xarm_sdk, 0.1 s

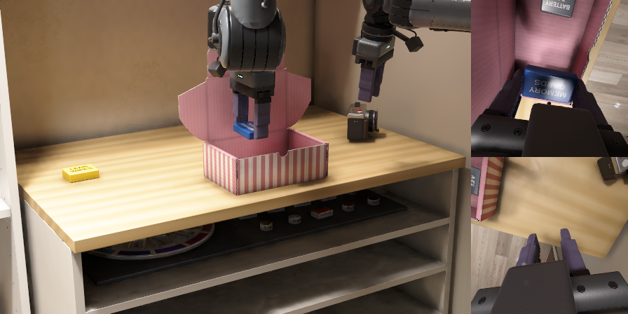R 368 -224 161, 17 -1 -98, 48 -87 9, 32. L 395 55 119, 4 0 -100, -100 2 -4, 70. Base. Camera -919 840 527, 83 -47 -29, -50 -87 -1
right.set_servo_cartesian([368.3, -224.3, 160.8, 174.8, -8.5, 29.6])
right.set_gripper_position(293)
left.set_servo_cartesian([395.2, 54.8, 118.6, -177.6, 0.1, -91.0])
left.set_gripper_position(629)
base.move(0.0, 0.0, 0.0)

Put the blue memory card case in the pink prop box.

right.set_servo_cartesian([368.3, -223.7, 160.7, 174.8, -8.5, 29.6])
left.set_servo_cartesian([401.8, 11.9, 108.6, -179.7, -0.2, -90.9])
left.set_gripper_position(575)
base.move(0.2, 0.1, 0.0)
